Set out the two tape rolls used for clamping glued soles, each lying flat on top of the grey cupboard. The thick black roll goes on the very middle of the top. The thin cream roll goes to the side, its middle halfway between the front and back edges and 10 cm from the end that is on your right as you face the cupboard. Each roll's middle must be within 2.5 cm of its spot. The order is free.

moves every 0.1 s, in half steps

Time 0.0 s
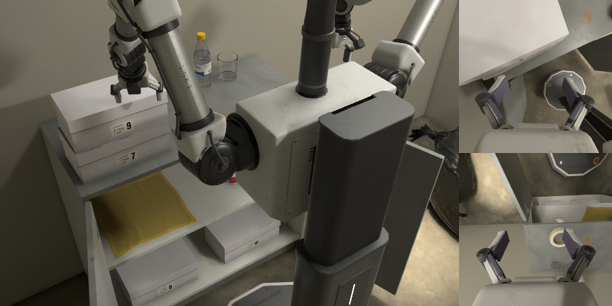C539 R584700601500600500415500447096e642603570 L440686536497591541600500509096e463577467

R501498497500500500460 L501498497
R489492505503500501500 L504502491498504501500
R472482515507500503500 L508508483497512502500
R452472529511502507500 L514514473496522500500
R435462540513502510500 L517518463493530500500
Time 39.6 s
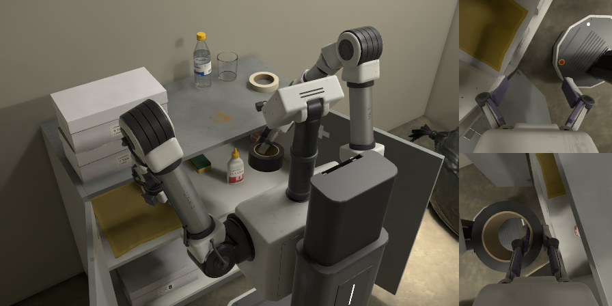C539 R527758573446580475468508594022e586653546 L452772517512597522588500452096e458655462

R501456497e498458504 L502458499e496458505
R501460497e495458508 L502462499e494460509
R502468499e493462511 L502470499e491464512
R502476499e496472509 L501476497e494472509
R502482499e496484505 L500482500e498482504
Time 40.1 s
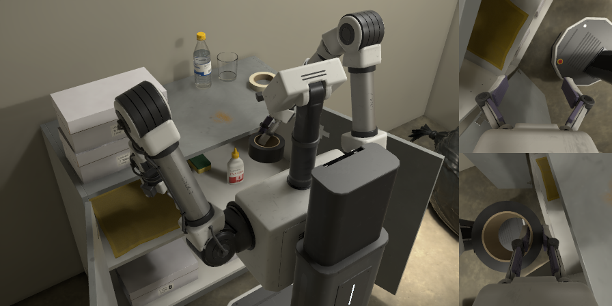C539 R527749573446580475468508595022e586643548 L452764517512597522588500452096e457645464

Re498492501 L502488499e500492500
hold
hold
R502496499
hold
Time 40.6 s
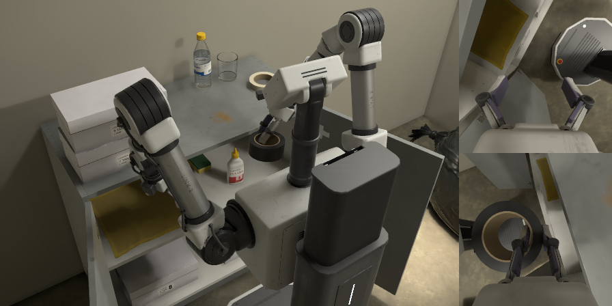C539 R527748573446580475468508594022e586642548 L453763517512597522588500452096e457644464

hold
R485482509500502500500
R466466521498504501500 L499498498
R447452535497504499500
R436446544498506501500
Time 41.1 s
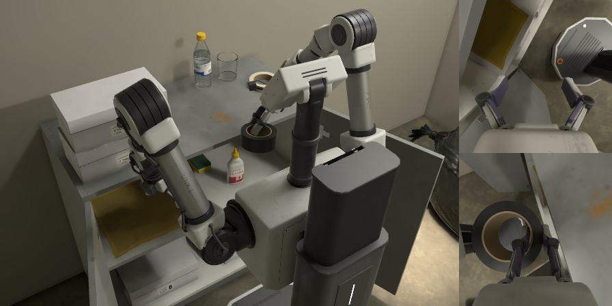C539 R520743577446580475470509595022e580642545 L452763517512597522588500452096e457644464

R424446556500506500500
R418454562501506502500
R413462568501508502500
R412468571499508503500
R410472572501508502500
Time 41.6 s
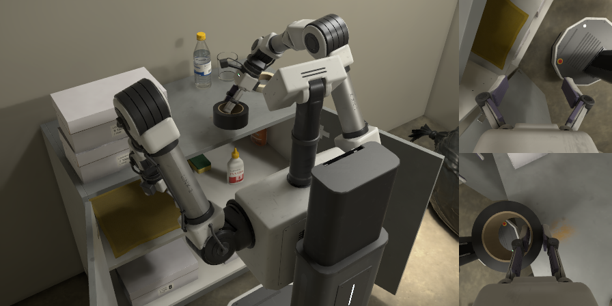C539 R497732595445581478476510597022e564647547 L452763517512597522588500452096e457644464

R412476571502508503500
R409480570504510502500
R409484573504510502500
R409492573506510501500
R412500571507508500500
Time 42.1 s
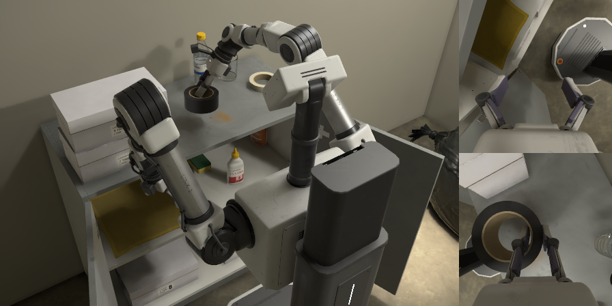C539 R473729613445582485483507598022e550660559 L452763517512597522588500452096e457644463

R416512566510508496500
R425526558510508496500
R446542542508506498500
R470550528506504499500
R490548513
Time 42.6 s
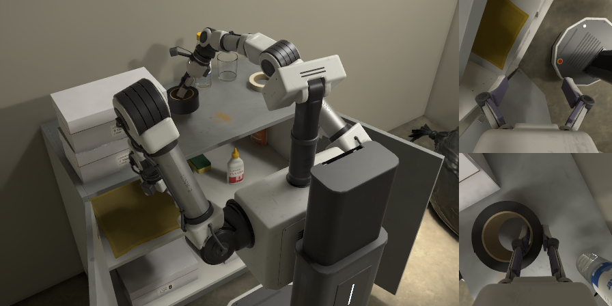C539 R458738624448585492487501599022e538677569 L452763517512597522588500452096e457644463

R498536504
R503520501
hold
R503498501
hold
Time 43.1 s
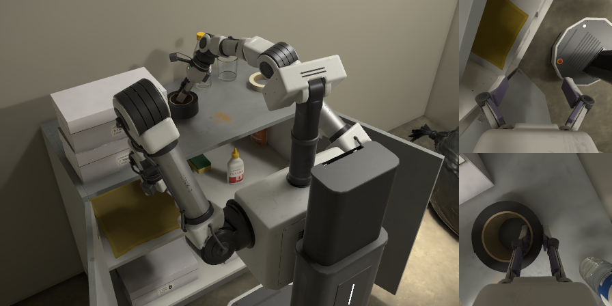C539 R458742625448585493487501599022e537679570 L452763517512597522588500452096e457644463

hold
R503500498
R503504498
R503508498
R503508498
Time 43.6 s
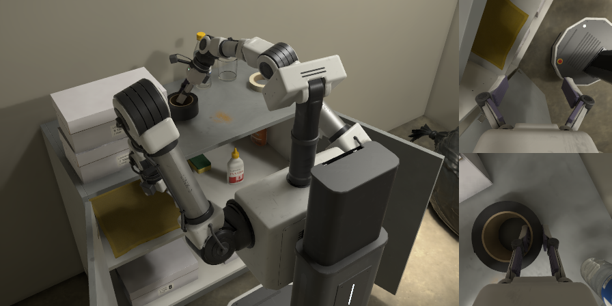C539 R458744625448585493487501599022e537679570 L452763517512597522588500452096e457644463

R503508498
R503508498500500500500
R504510500
R504510500
R503508498
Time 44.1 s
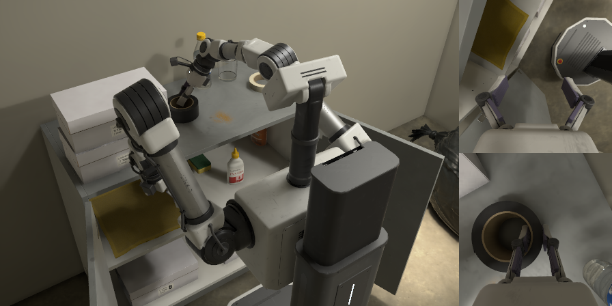C539 R458746625447585493487500599022e536680570 L452762517512597522588500452096e457644463

R502496499
hold
hold
hold
hold
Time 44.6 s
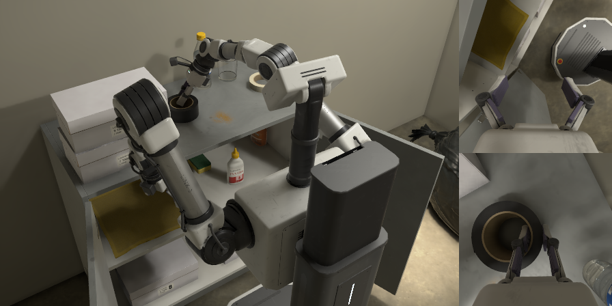C539 R458746625448585493487500599022e536680570 L452763517512597522588500452096e457644463

hold
R503498498500500500533
hold
hold
hold
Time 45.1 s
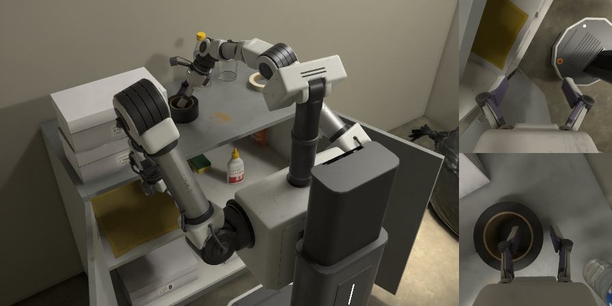C539 R458746625448585493487500599055e536680570 L452763517512597522588500452096e457644463

hold
hold
R504492500
R509472499
R516450499
R528432499
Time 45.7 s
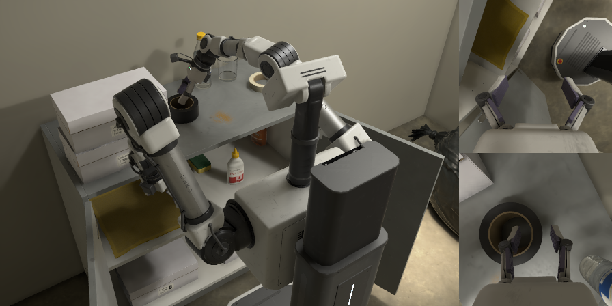C539 R459741625448585493487500599056e538677570 L452763517512597522588500452096e457644463

R539428502501500497500
R554432504501500494500
R561446504500500493500
R561456504500500493500
R554466507501498494500
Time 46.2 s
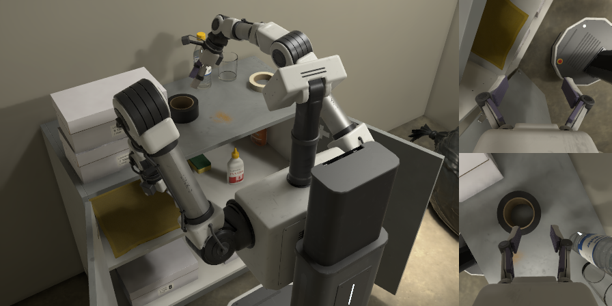C539 R472726626451587494488500599055e546668567 L452763517512597522588500452096e457644463

R542474507501498494500
R529482506
R515490502
hold
hold
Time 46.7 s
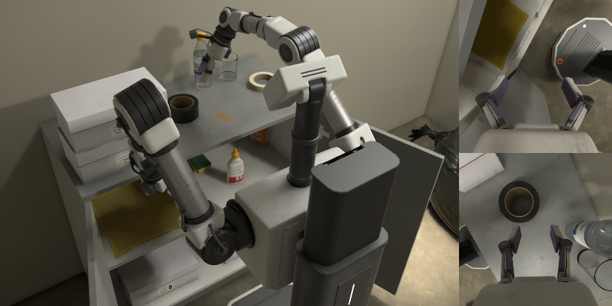C539 R478722627453588494487500599055e550665567 L452763517512597522588500452096e457644463

hold
hold
hold
hold
hold
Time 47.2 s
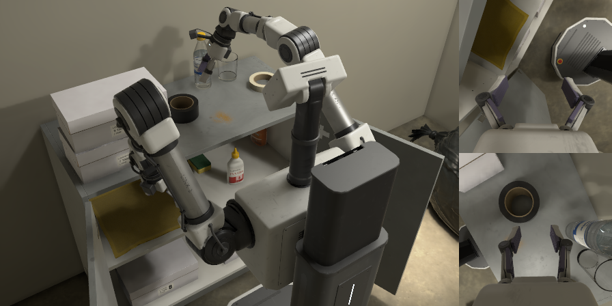C539 R478722627453588494487500599055e550665567 L452763517512597522588500452096e457644463

hold
hold
hold
hold
hold
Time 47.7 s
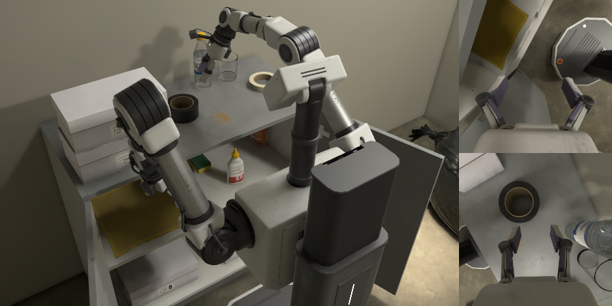C539 R478722627453588494487500599055e550665567 L452763517512597522588500452096e457644463

done
